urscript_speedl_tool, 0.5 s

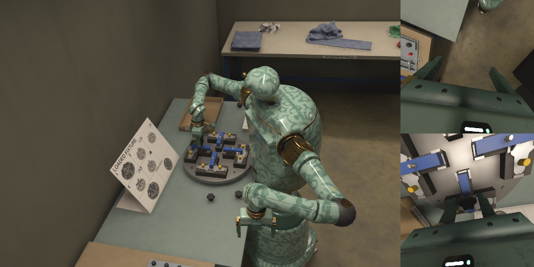R -107 1178 1465, 0 100 0, -24 0 -97, 47. L 106 1081 786, 0 100 0, 100 0 -8, 110. Base. Camera 2126, -6 61 79, 100 9 0

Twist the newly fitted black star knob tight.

speedl(in_tool([-0.001, 0.000, 0.000, -0.01, -0.01, -0.89]), a=5) # right
rq_move(145) # right
speedl(in_tool([0.000, 0.000, 0.000, 0.00, 0.00, 0.00]), a=5) # left
rq_move(0) # left
set_base([0.000, 0.000, 0.000])
